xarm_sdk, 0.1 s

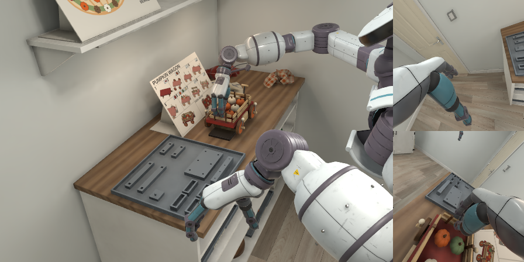R 739 -174 130, 0 7 -100, -2 100 7, 1, tips 21 47 152, 33 69 154, 9 69 154. L 379 538 269, 1 0 -100, -83 -56 -1, 119, tips 21 14 152, 30 -130 154, 6 -130 154. Base. Camera 119 1052 897, 44 -72 -53, -87 -49 -6
right.set_servo_cartesian([739.2, -174.0, 130.2, 176.0, 0.0, -178.6])
right.set_gripper_position(5)
right.move_thumb(21.4, 47.4, 152.2)
right.move_index(33.1, 68.5, 154.4)
right.move_middle(9.3, 68.6, 154.1)
left.set_servo_cartesian([378.7, 538.0, 268.6, -179.7, -0.2, -55.9])
left.set_gripper_position(850)
left.move_thumb(21.5, 13.7, 151.9)
left.move_index(29.9, -129.6, 153.6)
left.move_middle(5.8, -130.1, 154.5)
base.move(0.0, 0.0, 0.0)

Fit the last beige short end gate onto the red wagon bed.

right.set_servo_cartesian([739.4, -172.9, 125.7, 176.0, 0.0, -178.7])
right.set_gripper_position(0)
right.move_thumb(21.9, 54.9, 150.3)
right.move_index(32.5, 64.0, 152.9)
right.move_middle(8.8, 64.6, 152.6)
left.set_servo_cartesian([378.7, 538.4, 268.8, -179.7, -0.2, -55.9])
